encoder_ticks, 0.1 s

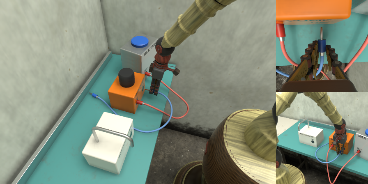R joints 20 9 37 100 6 28 -30, 529 -161 73, 11 1 -99, 8 -100 0, 18. Torso joints 244. Base. Camera 352 452 749, 28 -62 -74, -92 -39 -2
2270,2154,2467,3186,2119,2365,1711,18,244,0,0,2048

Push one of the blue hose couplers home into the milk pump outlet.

2265,2166,2462,3170,2117,2373,1722,0,244,0,0,2048
